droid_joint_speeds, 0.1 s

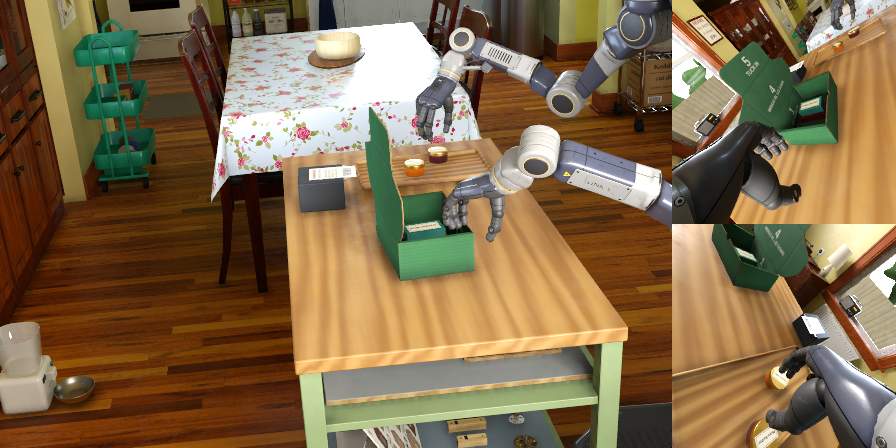R joints 55 50 -25 63 55 -92 -68, 527 -456 108, 5 -4 -100, 75 66 1, 55, tips 15 11 124, 24 81 125, 7 82 125, -10 40 66, -22 39 60. L joints 60 51 -59 88 76 -75 -38, 537 246 152, 11 -13 -99, -66 73 -17, 52, tips 15 -13 125, 21 -80 125, 4 -80 125, -13 -81 122, -28 -82 109. Torso joints 667. Base. Camera 778 1797 866, 1 -91 -40, -100 2 -7

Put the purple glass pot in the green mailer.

[0.10, 0.15, 0.08, -0.32, -0.12, 0.13, 0.00, 0.43, 0.000, 0.000, 0.000, 0.000, 0.000, 0.000, 0.000, 0.000, 0.000, 0.000, 0.000, 0.000, 0.000, 0.000, 0.000, 0.00, 0.00, 0.00, -0.01, 0.01, 0.00, -0.01, 0.46, 0.000, 0.000, 0.000, 0.000, 0.000, 0.000, 0.000, 0.000, 0.000, 0.000, 0.000, 0.000, 0.000, 0.000, 0.000, 0.000, 0.000, 0.000, 0.00]
